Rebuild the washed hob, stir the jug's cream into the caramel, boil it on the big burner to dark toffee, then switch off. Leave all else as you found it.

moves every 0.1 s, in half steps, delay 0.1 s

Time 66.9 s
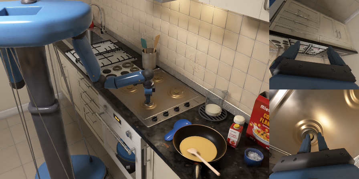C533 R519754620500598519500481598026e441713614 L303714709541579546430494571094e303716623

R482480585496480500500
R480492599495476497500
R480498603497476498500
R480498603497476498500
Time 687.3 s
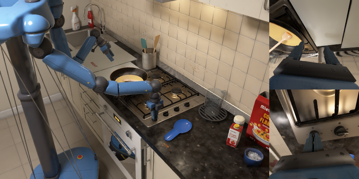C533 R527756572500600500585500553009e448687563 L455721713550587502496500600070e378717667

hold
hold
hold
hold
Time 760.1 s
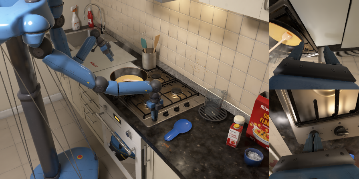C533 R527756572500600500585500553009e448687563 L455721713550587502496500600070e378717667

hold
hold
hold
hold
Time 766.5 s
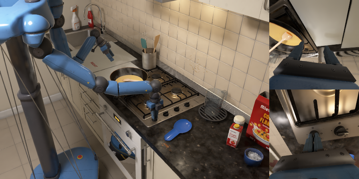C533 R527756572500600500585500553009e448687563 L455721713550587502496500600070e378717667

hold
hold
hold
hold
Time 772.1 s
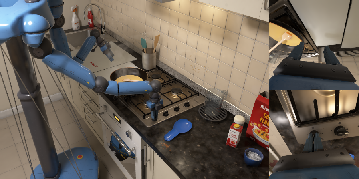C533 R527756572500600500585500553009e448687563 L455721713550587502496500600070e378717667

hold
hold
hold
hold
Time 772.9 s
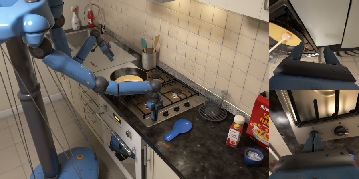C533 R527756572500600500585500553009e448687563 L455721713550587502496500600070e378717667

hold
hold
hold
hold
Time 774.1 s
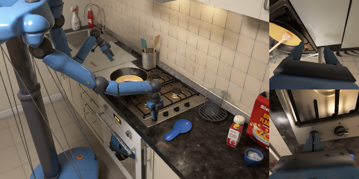C533 R527756572500600500585500553009e448687563 L455721713550587502496500600070e378717667

hold
hold
hold
hold
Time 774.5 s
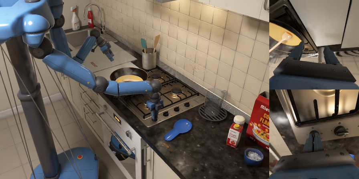C533 R527756572500600500585500553009e448687563 L455721713550587502496500600070e378717667

hold
hold
hold
hold
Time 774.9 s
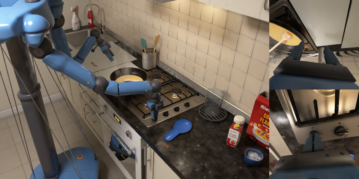C533 R527756572500600500585500553009e448687563 L455721713550587502496500600070e378717667

hold
hold
hold
hold
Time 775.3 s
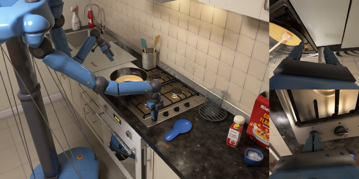C533 R527756572500600500585500553009e448687563 L455721713550587502496500600070e378717667

hold
hold
hold
hold
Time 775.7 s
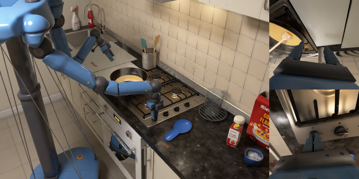C533 R527756572500600500585500553009e448687563 L455721713550587502496500600070e378717667

hold
hold
hold
hold
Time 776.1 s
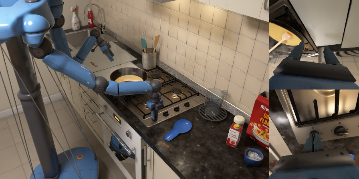C533 R527756572500600500585500553009e448687563 L455721713550587502496500600070e378717667

hold
hold
hold
hold
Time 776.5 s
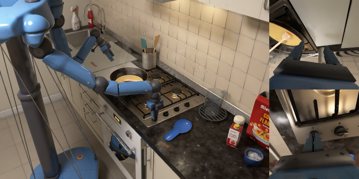C533 R527756572500600500585500553009e448687563 L455721713550587502496500600070e378717667

hold
hold
hold
hold
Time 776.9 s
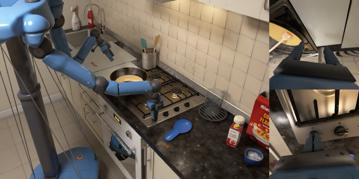C533 R527756572500600500585500553009e448687563 L455721713550587502496500600070e378717667

hold
hold
hold
hold
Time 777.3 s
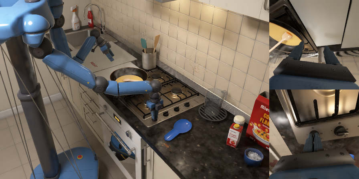C533 R527756572500600500585500553009e448687563 L455721713550587502496500600070e378717667

hold
hold
hold
hold
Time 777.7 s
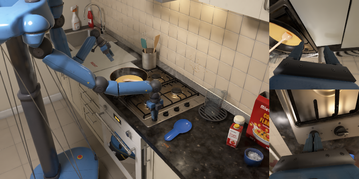C533 R527756572500600500585500553009e448687563 L455721713550587502496500600070e378717667

hold
hold
hold
hold
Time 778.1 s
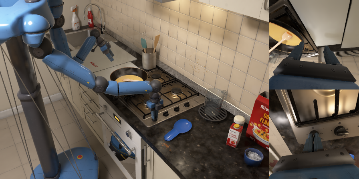C533 R527756572500600500585500553009e448687563 L455721713550587502496500600070e378717667

hold
hold
hold
hold
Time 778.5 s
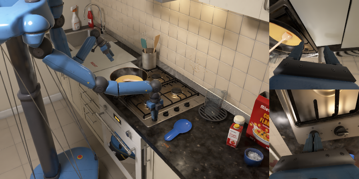C533 R527756572500600500585500553009e448687563 L455721713550587502496500600070e378717667

hold
hold
hold
hold
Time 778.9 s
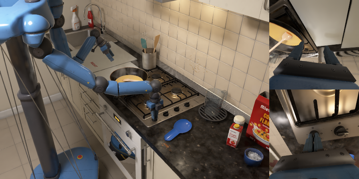C533 R527756572500600500585500553009e448687563 L455721713550587502496500600070e378717667

hold
hold
hold
hold
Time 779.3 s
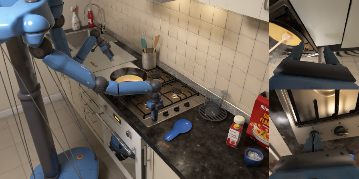C533 R527756572500600500585500553009e448687563 L455721713550587502496500600070e378717667

hold
hold
hold
hold
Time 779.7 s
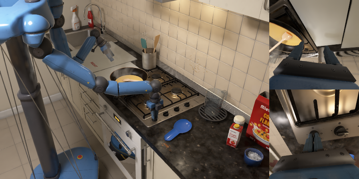C533 R527756572500600500585500553009e448687563 L455721713550587502496500600070e378717667

hold
hold
hold
hold
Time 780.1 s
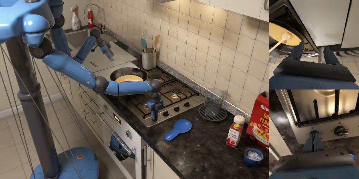C533 R527756572500600500585500553009e448687563 L455721713550587502496500600070e378717667

hold
hold
hold
hold
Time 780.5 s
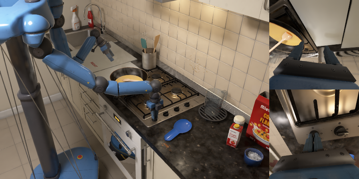C533 R527756572500600500585500553009e448687563 L455721713550587502496500600070e378717667

hold
hold
hold
hold
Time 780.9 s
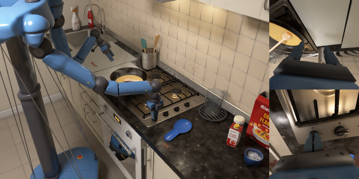C533 R527756572500600500585500553009e448687563 L455721713550587502496500600070e378717667

hold
hold
hold
hold
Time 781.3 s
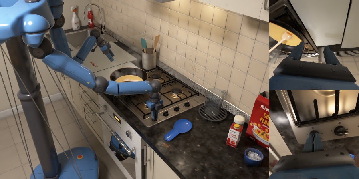C533 R527756572500600500585500553009e448687563 L455721713550587502496500600070e378717667

hold
hold
hold
hold
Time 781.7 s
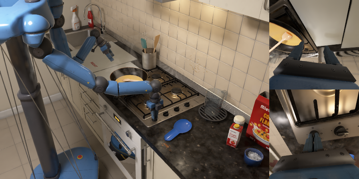C533 R527756572500600500585500553009e448687563 L455721713550587502496500600070e378717667

hold
hold
hold
hold
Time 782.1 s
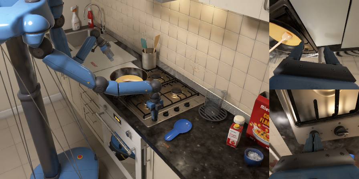C533 R527756572500600500585500553009e448687563 L455721713550587502496500600070e378717667

hold
hold
hold
hold
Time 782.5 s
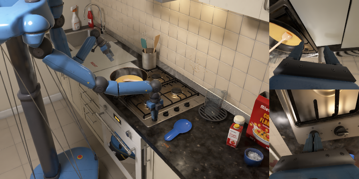C533 R527756572500600500585500553009e448687563 L455721713550587502496500600070e378717667

hold
hold
hold
hold
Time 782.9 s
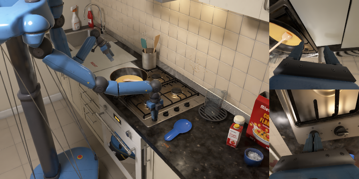C533 R527756572500600500585500553009e448687563 L455721713550587502496500600070e378717667

hold
hold
hold
hold
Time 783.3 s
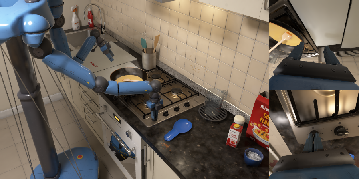C533 R527756572500600500585500553009e448687563 L455721713550587502496500600070e378717667

hold
hold
hold
hold
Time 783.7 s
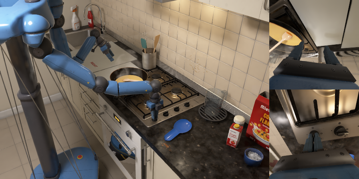C533 R527756572500600500585500553009e448687563 L455721713550587502496500600070e378717667

hold
hold
hold
hold
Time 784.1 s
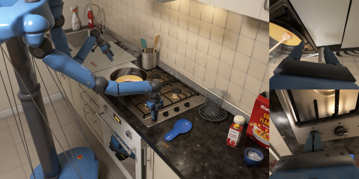C533 R527756572500600500585500553009e448687563 L455721713550587502496500600070e378717667

hold
hold
hold
hold
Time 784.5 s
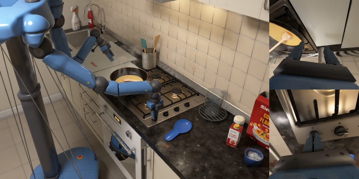C533 R527756572500600500585500553009e448687563 L455721713550587502496500600070e378717667

hold
hold
hold
hold
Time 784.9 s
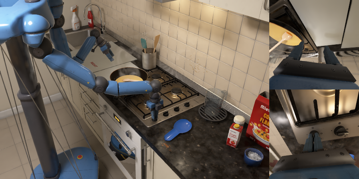C533 R527756572500600500585500553009e448687563 L455721713550587502496500600070e378717667

hold
hold
hold
hold
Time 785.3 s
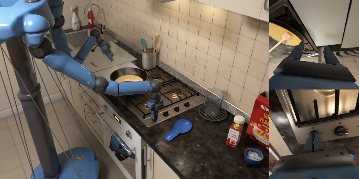C533 R527756572500600500585500553009e448687563 L455721713550587502496500600070e378717667

hold
hold
hold
hold
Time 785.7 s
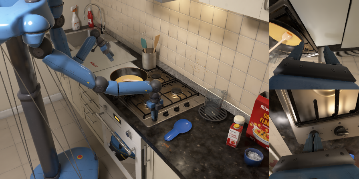C533 R527756572500600500585500553009e448687563 L455721713550587502496500600070e378717667

hold
hold
hold
hold
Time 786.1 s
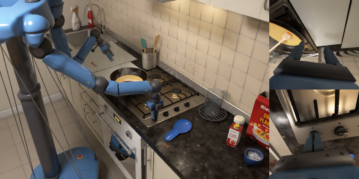C533 R527756572500600500585500553009e448687563 L455721713550587502496500600070e378717667

hold
hold
hold
hold
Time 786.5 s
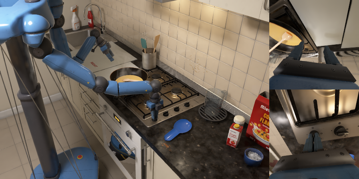C533 R527756572500600500585500553009e448687563 L455721713550587502496500600070e378717667

hold
hold
hold
hold
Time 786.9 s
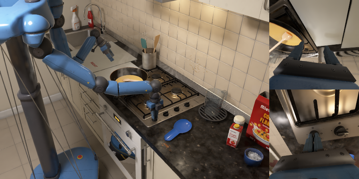C533 R527756572500600500585500553009e448687563 L455721713550587502496500600070e378717667

hold
hold
hold
hold
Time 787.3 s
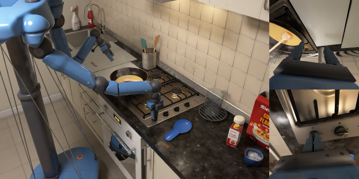C533 R527756572500600500585500553009e448687563 L455721713550587502496500600070e378717667

hold
hold
hold
hold
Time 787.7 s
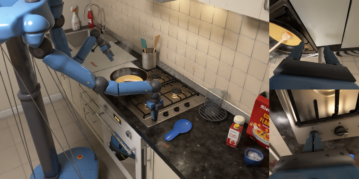C533 R527756572500600500585500553009e448687563 L455721713550587502496500600070e378717667

hold
hold
hold
hold
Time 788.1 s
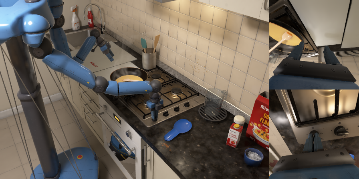C533 R527756572500600500585500553009e448687563 L455721713550587502496500600070e378717667

hold
hold
hold
hold
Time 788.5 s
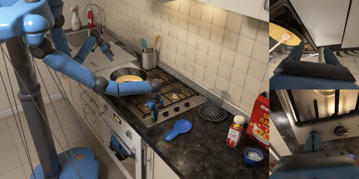C533 R527756572500600500585500553009e448687563 L455721713550587502496500600070e378717667

hold
hold
hold
hold
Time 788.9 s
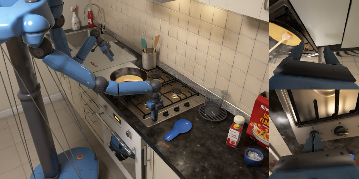C533 R527756572500600500585500553009e448687563 L455721713550587502496500600070e378717667

hold
hold
hold
hold
